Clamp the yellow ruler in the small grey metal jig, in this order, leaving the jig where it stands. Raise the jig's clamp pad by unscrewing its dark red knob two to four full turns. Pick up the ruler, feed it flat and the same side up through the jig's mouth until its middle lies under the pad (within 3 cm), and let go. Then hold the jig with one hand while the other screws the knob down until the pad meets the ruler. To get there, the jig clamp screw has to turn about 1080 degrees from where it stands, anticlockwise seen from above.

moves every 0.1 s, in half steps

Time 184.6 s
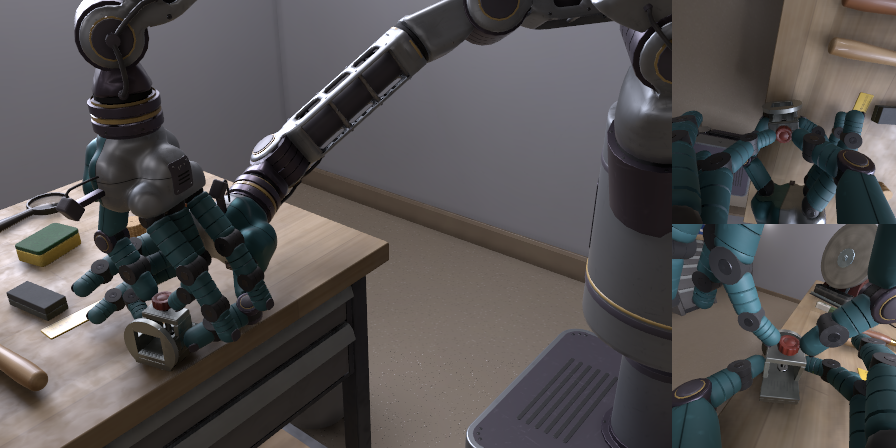C528 R436647453458534416409481538056t500455723i537624732m500539724r463624732e566564560 L435632454500600500409500541026t500528731i537360724m500474733r463359724e528487483

L503494500500392500500i500511506r500511506
L503494500499420498500r500509505
L501494502497464500500i500507503r500508504
L502494503497494500500
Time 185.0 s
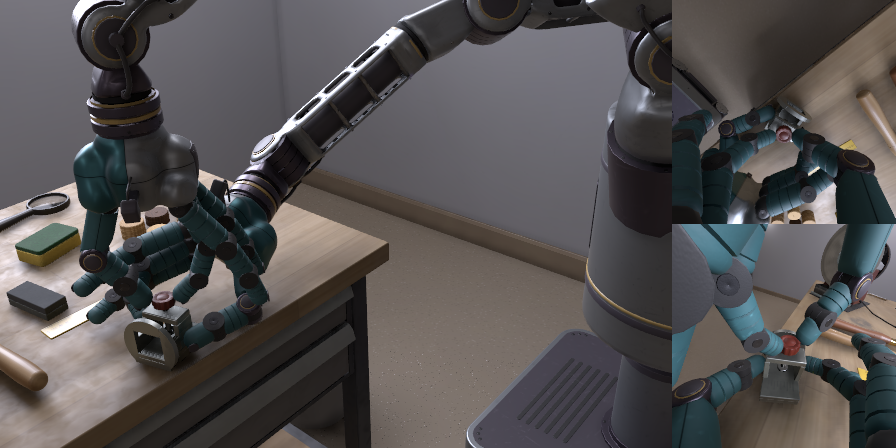C528 R436647453458534416410481538056t500455723i537624732m500539724r463624732e566564560 L435632454500600500401500484026t500528731i537371730m500474733r463371731e527487489

Li500505502
Rm500486496 Lr500502501
Rt500504499m500493498 Lt500497499i500501500m500505499r500501500
R504494499501498502500t500500501m500500501 L503494500500500500500t500501500i500498499m500499500r500499500
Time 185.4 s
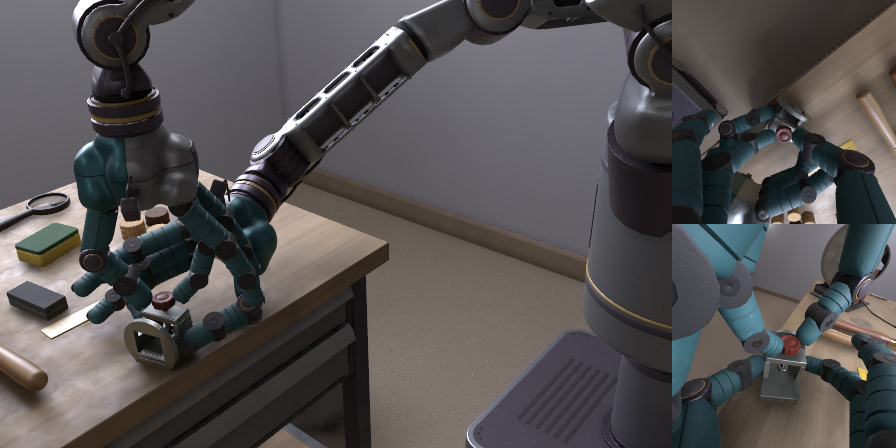C528 R436647453458534416409481538056t500455723i537624732m500540724r463624732e566564560 L435632454500600500401500484027t500528731i537375732m500473734r463375732e527487489

Rt500499502m500501502
R504494499501500502500t500498504m500501504 L503492500t500502500m500498500
R506492508t500498506m500501506 L504482502500502500500t500502500m500498500e498504491
R513490520t500497507m500502508 L503466500t500503500m500497500
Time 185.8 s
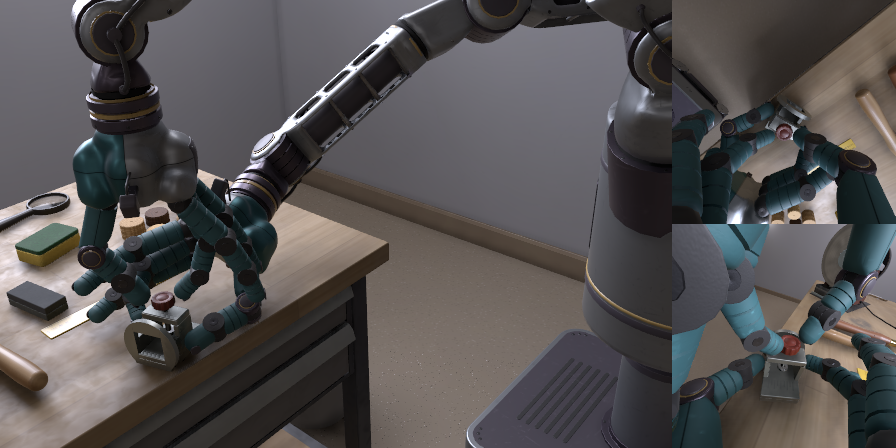C528 R436647454458535416410480538062t500452728i537624732m500543730r463624732e566563560 L435630455500600500401500485031t500531732i537373731m500471734r463373732e527487489

R523484545t500495505i500518491m500506506r500518491 L504458499501508502500t500504500i500489495r500490494
R533472568i500526486m500506504r500526486 L503462500501520502500t500504500i500476487m500498500r500479488
R536464583t500497501i500530481m500505501r500526484 L506472501500528500500i500475485m500498500r500478487
R536456583499498498500t500498500i500520486r500520486 L503476500500532500500i500481486r500479486
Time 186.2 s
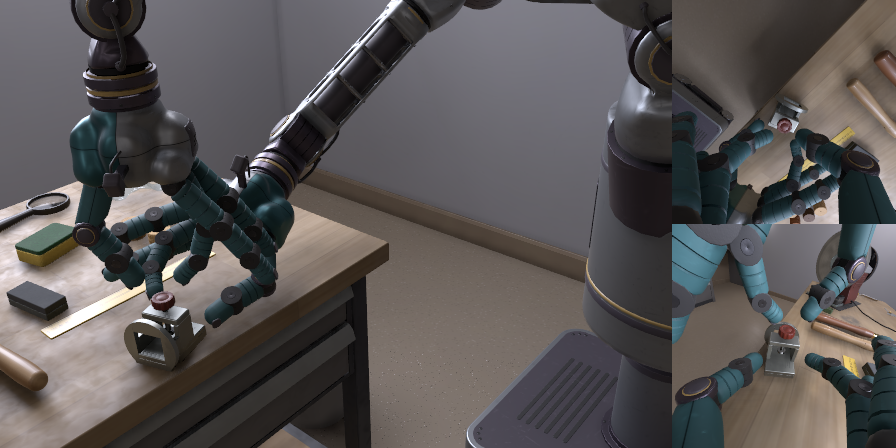C528 R442642467456534417411479539073t500448732i537652717m500549735r463650718e566552576 L436623455500600500400500500038t500535732i537350718m500469734r463353720e530484487

R530460567i500514489r500515488e509454546 L502480499500532500500i500486489m500498501r500483487
R523470548i500508493m500501500r500510492 L503480498500530500500i500489491r500487489
R515484524i500505496r500506495 L502482499500530500500r500492493
R507492510 L502482499501530502500i500497497
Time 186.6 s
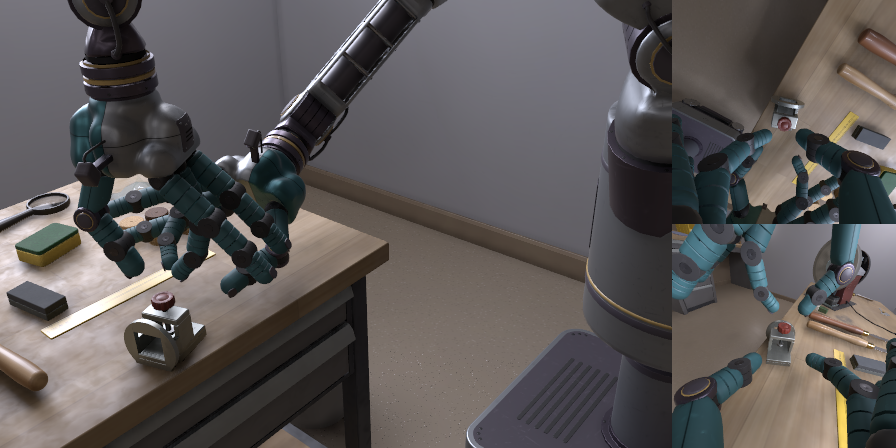C528 R446637476456534417410480539075t500447732i537663707m500550735r463664707e568542586 L435620454500600499403500523040t500535732i537337708m500467735r463337708e532483485

L503484500501524502500
L504486499500516500500r500499499
L504490502500508500500
hold
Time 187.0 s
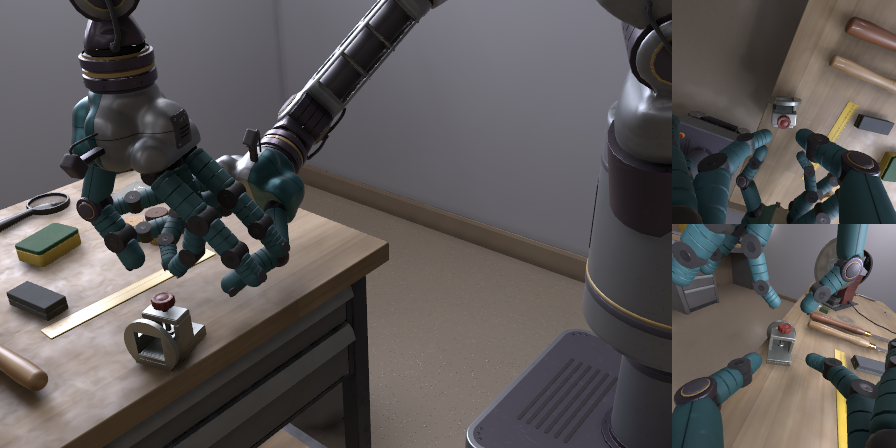C528 R446637476457534416410480538075t500447732i537664707m500550735r463664707e568543585 L435619455500600500406500534040t500535732i537336707m500467735r463336707e533481484

R503496500
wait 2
Lt500506502m500495501
Lt500523506m500473506
Lt500556507m500449505
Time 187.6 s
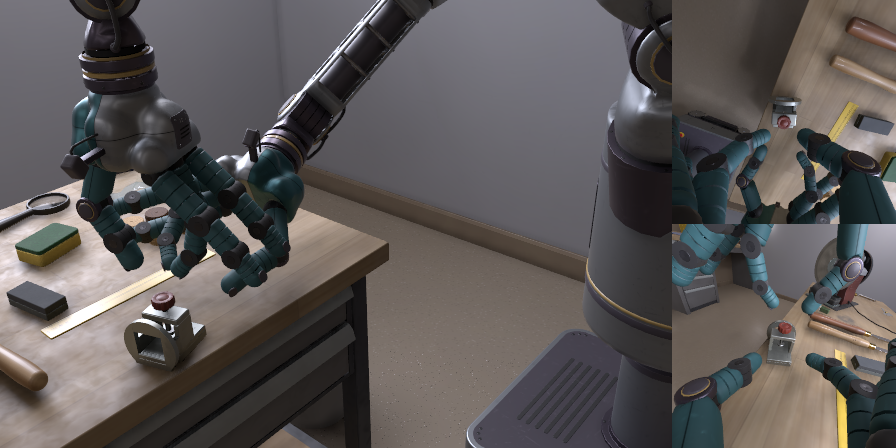C528 R446637476457534416410480538075t500447732i537664707m500550735r463664707e568543585 L435619455500600500406500533054t500541734i537336707m500459737r463336707e533481484

Lt500572500m500437500
Lt500562494m500442494
hold
Lt500517495
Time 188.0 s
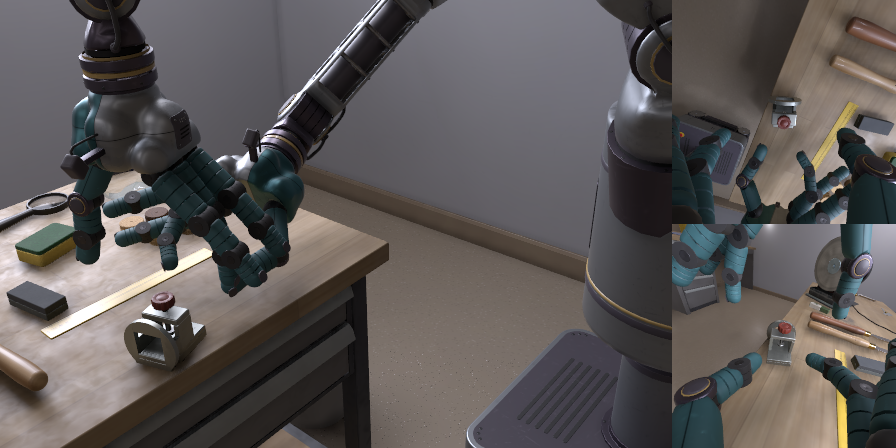C528 R446637476457534416410480538075t500447732i537664707m500550735r463664707e568543585 L435619455500600500406500533197t500613734i537336707m500388736r463336707e533481484

hold
hold
R506492515 Lt500499500m500501500
R512488533498502501500 L502496503t500486500m500506500
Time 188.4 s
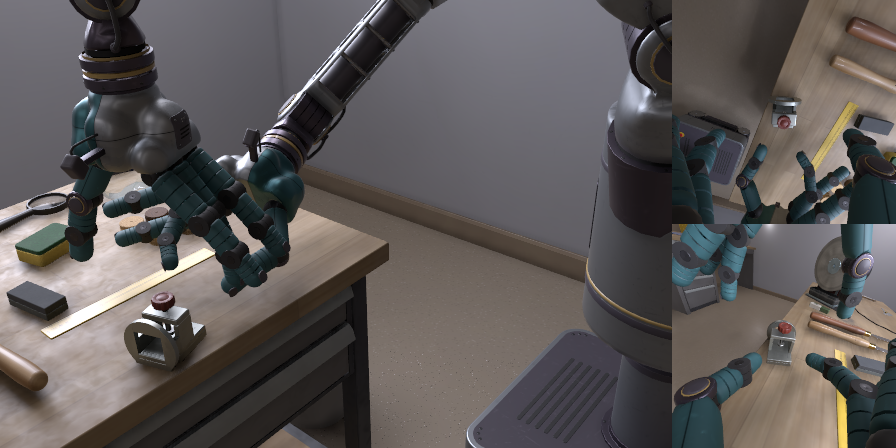C528 R446637476457534416410480538075t500447732i537664707m500550735r463664707e568542585 L435619455500600500406500533202t500618732i537336707m500384735r463336707e533481484

R519480563497504502500 L502496506500502500500t500488500m500511500
R528476584495506504500 L501498512t500490499m500511499
R531472599494506502500 L501500514500502500500t500494499m500510499
R532472603494506502500e527478580 L500500517500504500500t500495499m500511499
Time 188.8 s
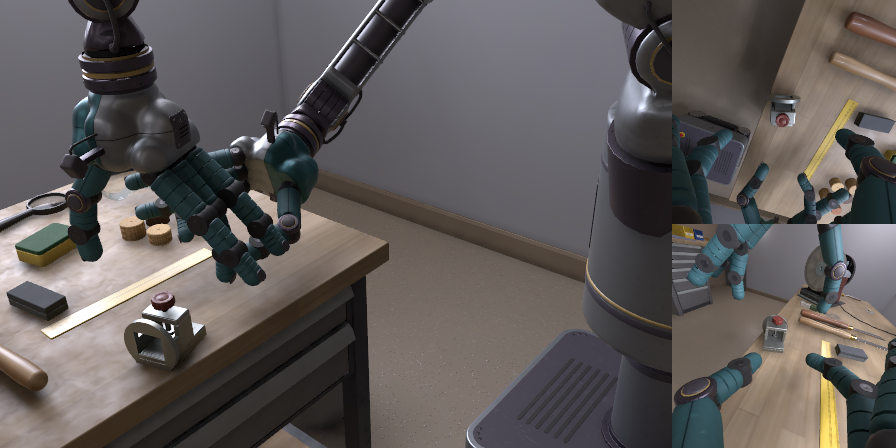C528 R450633492452531418412479543075t500447732i537664707m500550735r463664707e572537603 L435619457500600500406500534179t500604732i537336707m500398735r463336707e532482485

R530474605492504503500e528482571 L499500518t500495500m500512500
R527474604492504503500e527488567 L497502520501504502500t500494500m500513500
R524478607492504503500e530494567 L496504525501506502500t500492500m500513500
R520478607492504503500e530498565 L497504527501506502500t500492499m500513500
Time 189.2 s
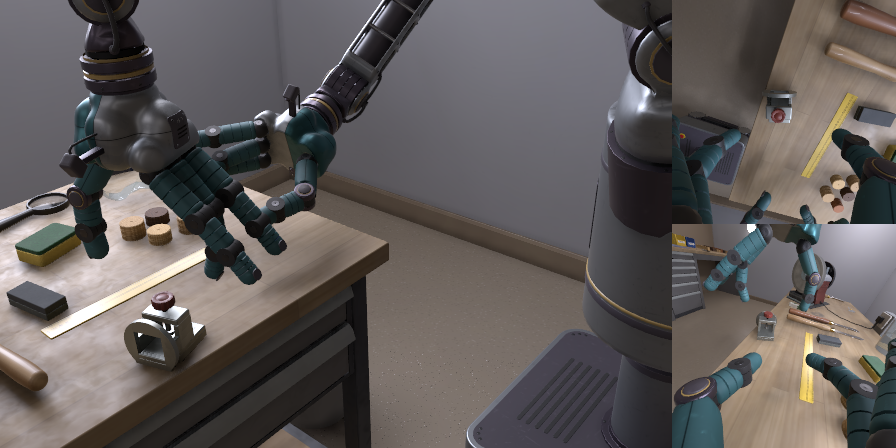C528 R455629511447527420415479549075t500447732i537664707m500550735r463664707e580532620 L434620460500600500407500537159t500599732i537336707m500411734r463336707e531483486

R515482608492504503500 L497504527498506501500t500492499m500513500
R513484608494506505500 L496502525498506501500t500492500m500513501
R509488610494506505500 L496504525500506500500t500491500m500513500
R505492608492506503500 L496504525501506502500t500490500m500512500
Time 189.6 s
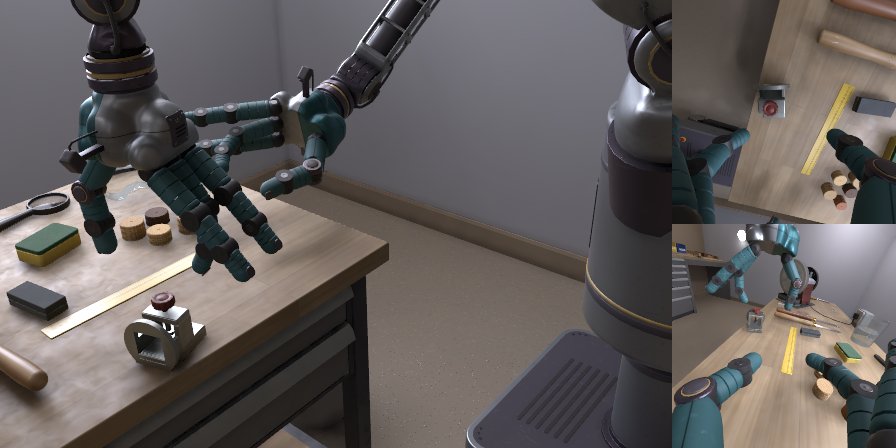C528 R458626537441522422419478555075t500447732i537664707m500550735r463664707e587532634 L433622466500600499409501542131t500588732i537336707m500429735r463336707e530483488

R502492600492506503500 L497504527501506502500t500490500m500512500
R503492585495506504500 L497502527t500490500m500512500
R502494560497504502500 L497502527500504500500t500490500m500512500
R502494536497502502500 L496504525500506500500t500489500m500512498
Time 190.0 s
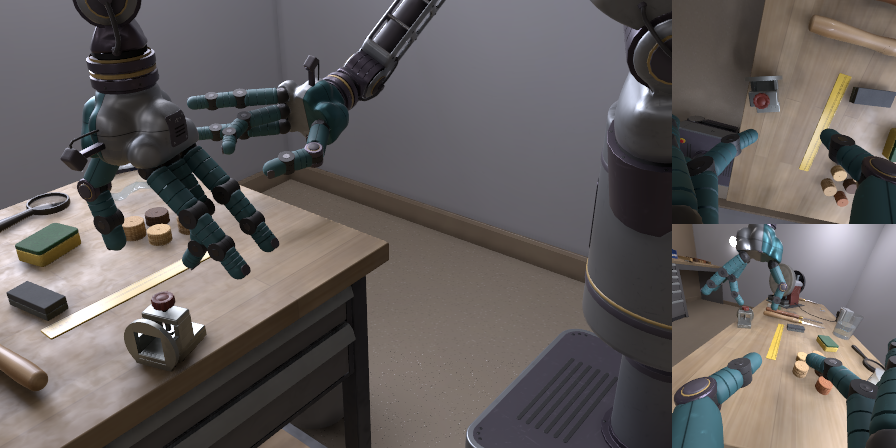C528 R458625555438518424422479559075t500447732i537664707m500550735r463664707e592534642 L432624472500600500411500545105t500577732i537336707m500444735r463336707e529484490

R501496514 L496504525500506500500t500490500m500512491
L496504525501506502500t500488500m500511485
R503496500 L496502528501506502500t500488500m500511479
L497504527501506502500t500488500m500504490
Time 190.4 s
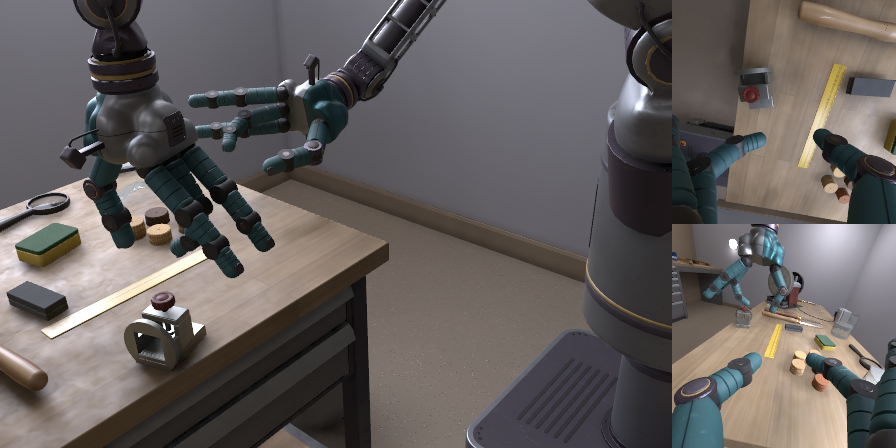C528 R457625557438517424422479559075t500447732i537664707m500550735r463664707e593535643 L430626477500600500413500549075t500564732i537336707m500460719r463336707e528485492

L496504528500506500500t500488500m500504492
L497504527500506500500t500488494m500503497
L497504527500506500500t500488487
L496502525501506502500t500489483m500501499
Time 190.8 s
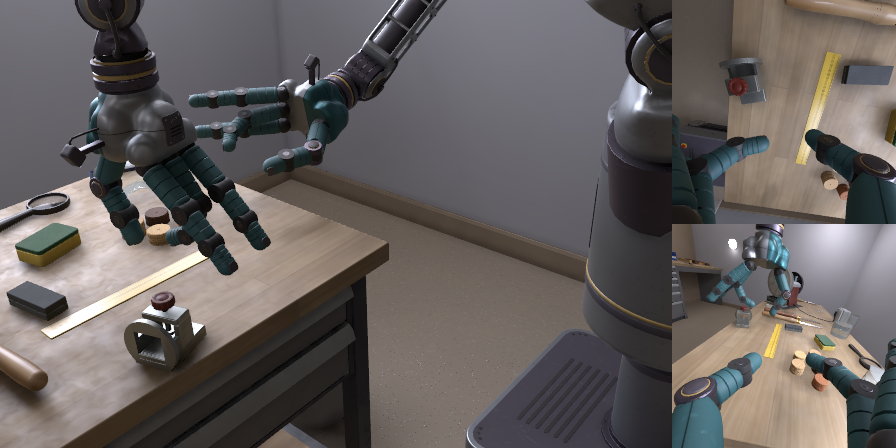C528 R457625557438517424422479559075t500447732i537664707m500550735r463664707e593535643 L429627483501600500415501553056t500549727i537336707m500465711r463336707e527486495

L496504525501506502500t500489482
L496504525500506500500t500494498i500502502m500503499r500502502
L497506527500506500500t500503504i500499500m500500499r500499500
L496506528500506500500t500501499
